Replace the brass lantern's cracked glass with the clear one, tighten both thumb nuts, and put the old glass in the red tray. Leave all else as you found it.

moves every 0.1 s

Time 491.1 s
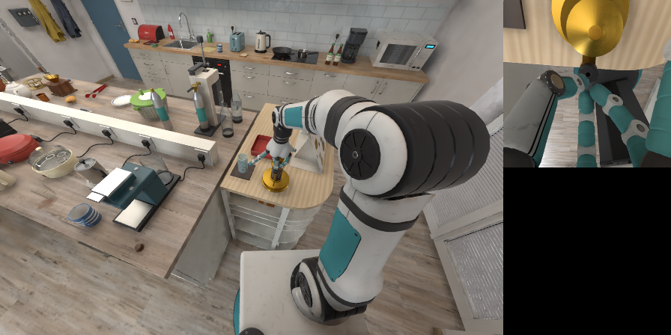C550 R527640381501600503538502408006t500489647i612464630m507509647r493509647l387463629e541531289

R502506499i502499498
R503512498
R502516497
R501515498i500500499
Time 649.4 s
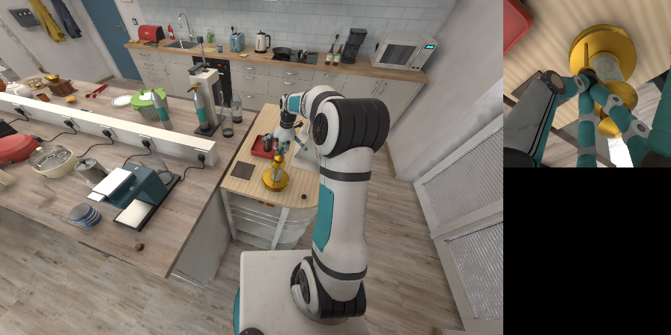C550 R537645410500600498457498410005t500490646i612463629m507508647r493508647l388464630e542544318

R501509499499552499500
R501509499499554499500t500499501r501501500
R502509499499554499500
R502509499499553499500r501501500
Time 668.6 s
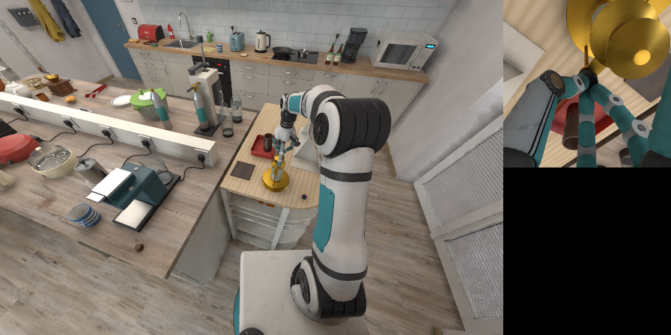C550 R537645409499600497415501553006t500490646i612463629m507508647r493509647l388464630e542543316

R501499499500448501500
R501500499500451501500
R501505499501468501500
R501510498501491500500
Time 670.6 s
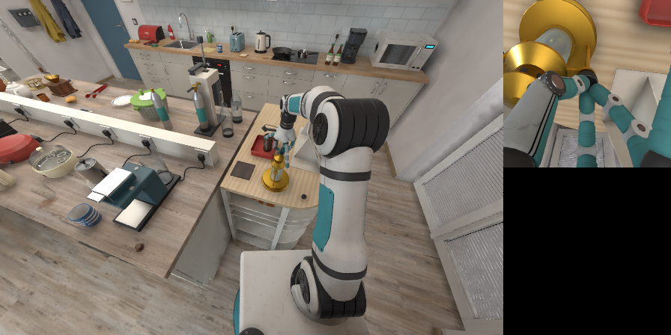C550 R537646410499600498592502539003t500491646i612463629m507507646r494508646l388464630e542544318

R501509498499554499500r501504502
R501509498499554499500m498504501
R501509498499553499500t500497502m499502501r500504502
R501509498499553499500r499502501
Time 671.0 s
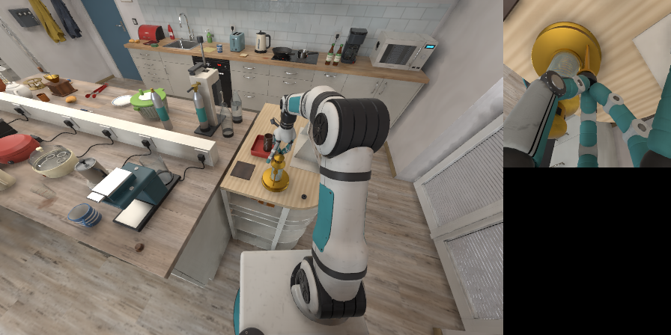C550 R537646410499600499588500453003t500491646i612463629m508506646r496509646l388464630e542544317

R501509497499553499500r497500501
R501509497499553499500t500496502
R501509497498552499500m496504501
R501503498498536500500
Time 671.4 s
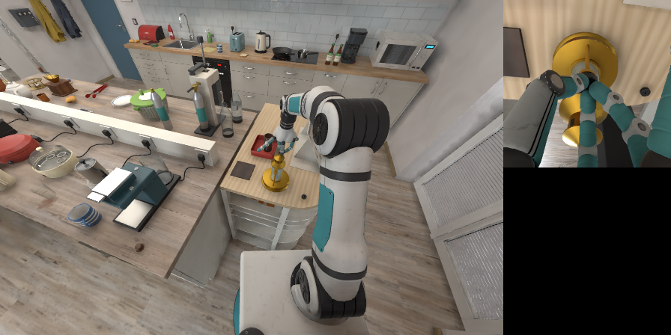C550 R536646410499600498533499406004t500489647i612463629m508505645r495508646l388464630e542544317

R501497498499515500500m496506502
R501496497t500498501m496506502
R501496497t500501500m499502500r501500500
Rt500502499m500499499
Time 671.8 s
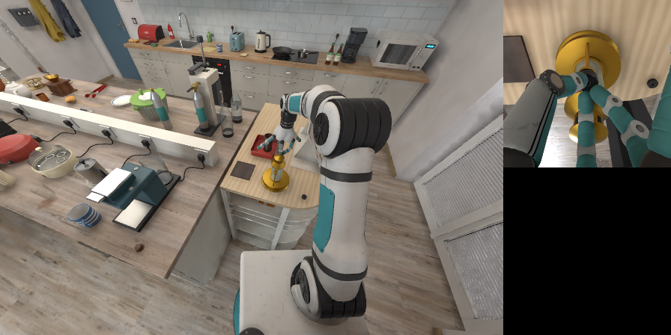C550 R537645409499600498527498404008t500488648i612463629m506510647r492508647l388464630e542543316

hold
R501499499
R501491499
R501481499t500499500m499500500r500501500
R501483499500489500500t500496500m502503500r498504500
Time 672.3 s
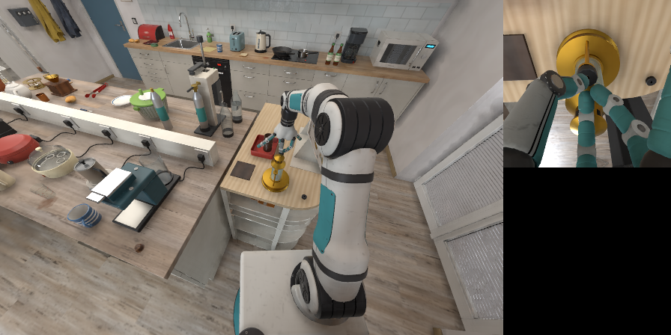C550 R537641409499600498527498404006t500489647i612463629m507509647r493508647l388464630e542542315

R501493499500476501500t500492500m504506500r496507500
R501499500500470501500t500490500m506508500r495509500
R501500499500469501500t500489500m507510500r494510500
R501499498501469501500t500491500m506509500r494508500
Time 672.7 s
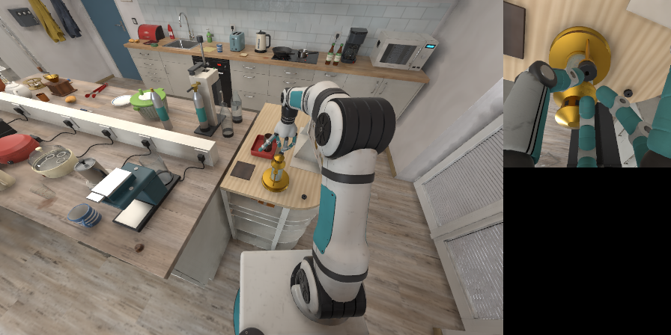C550 R537640409499600497558498419021t500481647i612463629m511514647r489515647l388464630e542542315

R501499498501469501500t500494500r496506500
R501499499500468501500
R501499500500468501500
R501499499500469501500
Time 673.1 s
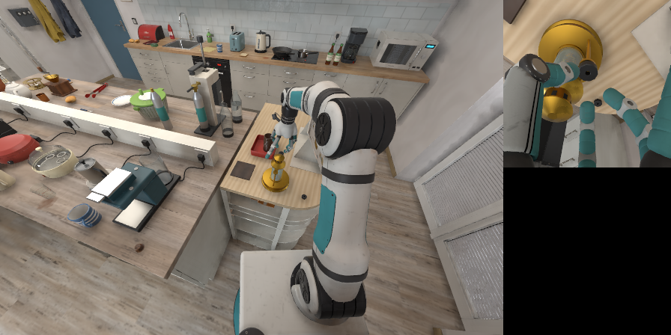C550 R537640409499600497592500461037t500473647i612463629m516522647r485522647l388464630e542542315

R501500498500470501500
R501504499500479501500
R502510499499492501500
R502513499498499501500
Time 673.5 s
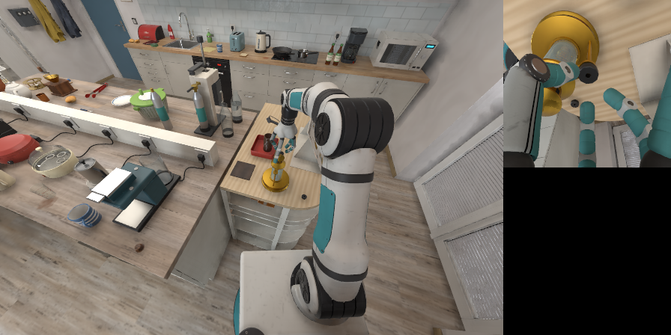C550 R537642409499600496600501491038t500473647i612463629m516522647r484522647l388464630e542543316

R501514500497501501500
R501513500497501501500
R501513499498500501500
R501508499
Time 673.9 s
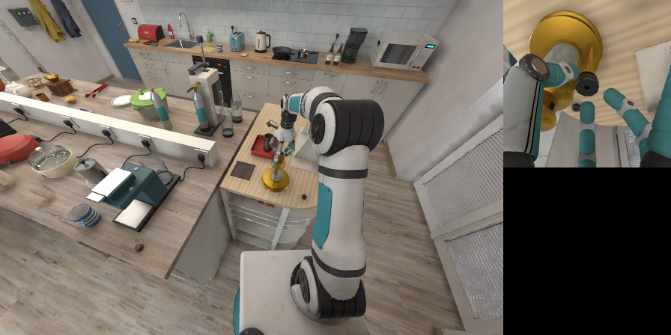C550 R537647409497600492599502490038t500473647i612463629m516522647r484522647l388464630e542546320

hold
hold
Rt500503500m498498500r501498500
Rt500505500m497496500r503496500
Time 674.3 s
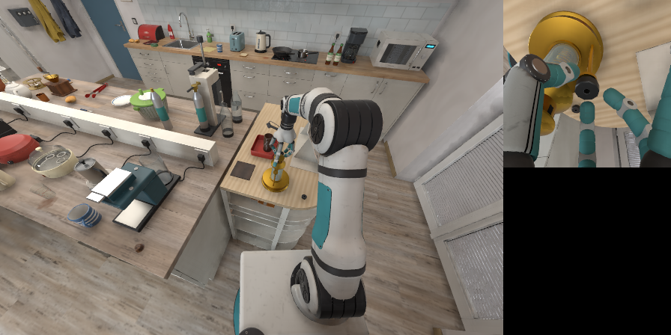C550 R537649409497600492599502490036t500475647i612463629m515521647r485521647l388464630e542546320

Rt500505500
Rt500505500m497496500r503496500
Rt500505500m497496500r503496500
Rt500505500m497496500r503496500
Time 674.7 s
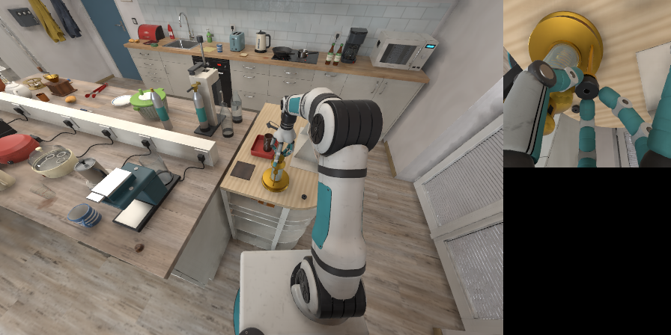C550 R537649409497600492599502490025t500480647i612463629m512517647r488517647l388464630e542546320

Rt500501500m497495500r503495500
Rt500505498m498497498r502497498
Rt500517489i497501503m491488491r509487491l501500501
Rt500529480i494502505m485480483r515480483l504501503
Rt500533476m483477481r518476480l507502506
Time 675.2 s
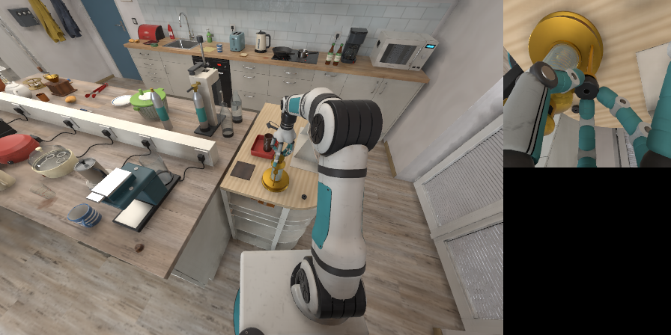C550 R537649409497600492599502490020t500482646i610464631m510515646r489515646l390464631e542546320

Rt500531477i494502505l507502506
Ri494502505m485477482l506502505
Ri494502505l506502505
Ri494502504
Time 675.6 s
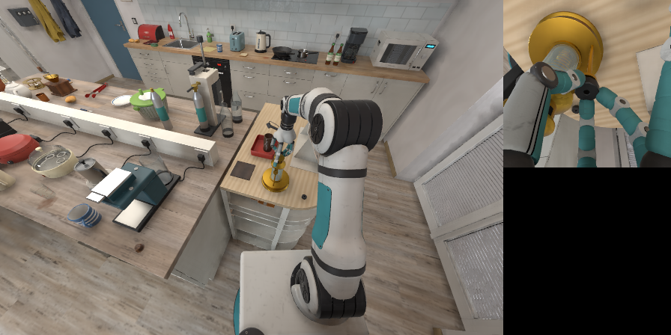C550 R537649409497600492599502490020t500483646i603466637m510515646r489515646l397467638e542546320

Ri494502504
hold
R502498498i494502503
hold
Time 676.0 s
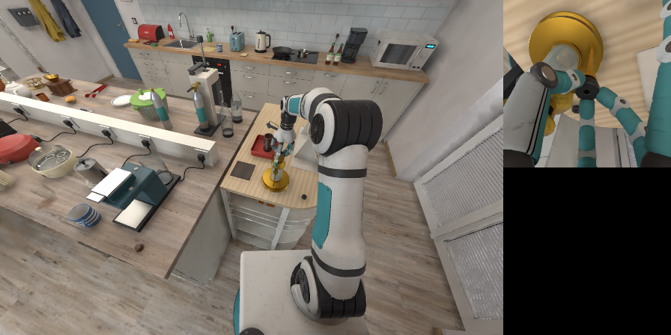C550 R537649409497600492599502490020t500483646i597468641m510515646r489515646l398467639e542546320

hold
R502498499499505500500t500530478i495502502l502501501
R501498499499511499500
R501498499500513499500
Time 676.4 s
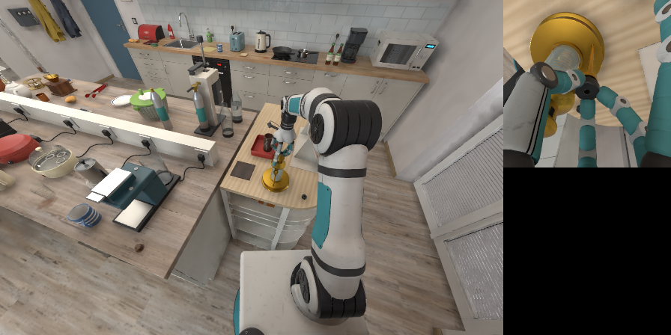C550 R537649409497600491598501482020t500483646i591471644m511514646r490515646l399468640e542546320

R501498499500512499500
R501498499500513499500
R501498500500513499500i499500501m480479482r513476482
R502498500500513499500
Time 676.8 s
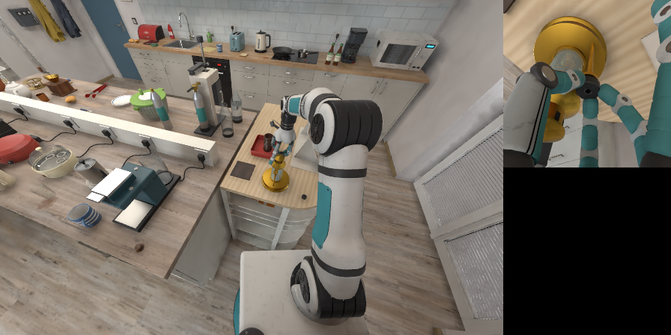C550 R537649409497600491593500463020t500483646i590471645m514513646r493516646l405469643e542546320

R502498500500513499500m479480481r511475482
R502498500500513499500
R502498500500513499500
R502497500500513499500m478481481r510474482
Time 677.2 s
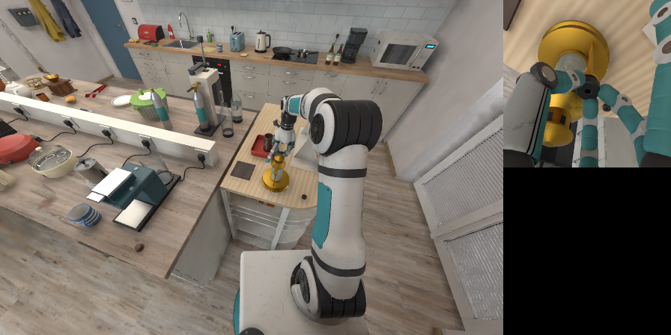C550 R537649409497600492584498446020t500483646i589471645m514513646r493516646l405470643e543546320

R502497500500512499500
R502498499500508499500
hold
Rt501530478m477481480r509473481
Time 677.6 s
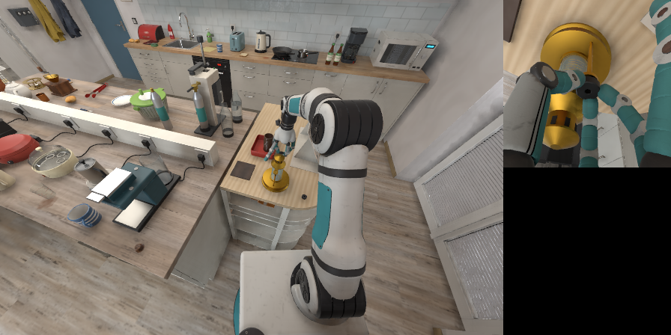C550 R537649409497600492577497437019t500483646i589471645m514513646r493516646l405470643e543546320

hold
Rt501523485m482485486r510481487l496498498
Rt500508495m494495496r503493496l499499499
Rt500499500m501500500r500501500l500501500
